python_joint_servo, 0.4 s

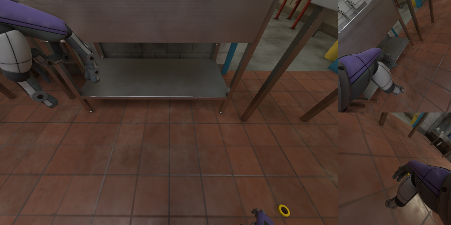R joints 43 50 -74 79 -27 -55 147, 286 -375 106, 0 0 -100, 67 -74 0, 66, tips 15 6 124, 24 87 125, 7 87 125, -10 40 66. L joints 126 62 -36 138 93 -97 43, 460 165 745, 0 0 -100, -87 50 0, 60, tips 16 -9 124, 24 -84 126, 6 -84 125, -10 -40 66. Torso joints 24. Base. Head 0 50. Camera 282 1 887, 64 0 -77, 0 -100 0
right.servo_j([0.749, 0.875, -1.293, 1.377, -0.468, -0.967, 2.560])
right.gripper.move(0.066)
right.move_thumb(0.015, 0.006, 0.124)
right.move_index(0.024, 0.087, 0.125)
right.move_middle(0.007, 0.087, 0.125)
right.move_ring(-0.010, 0.040, 0.066)
left.servo_j([2.196, 1.084, -0.630, 2.411, 1.621, -1.687, 0.744])
left.gripper.move(0.060)
left.move_thumb(0.016, -0.009, 0.124)
left.move_index(0.024, -0.084, 0.126)
left.move_middle(0.006, -0.084, 0.125)
left.move_ring(-0.010, -0.040, 0.066)
torso.move(0.024)
base.move(0.000, 0.000, 0.000)
head.move(0.001, 0.874)

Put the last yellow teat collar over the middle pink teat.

right.servo_j([0.750, 0.875, -1.294, 1.376, -0.468, -0.966, 2.561])
right.move_index(0.024, 0.088, 0.125)
right.move_middle(0.007, 0.086, 0.125)
right.move_ring(-0.010, 0.041, 0.066)
left.servo_j([2.197, 1.082, -0.630, 2.411, 1.621, -1.689, 0.745])
left.move_index(0.024, -0.083, 0.126)
base.move(0.012, -0.047, -0.002)
head.move(0.000, 0.874)
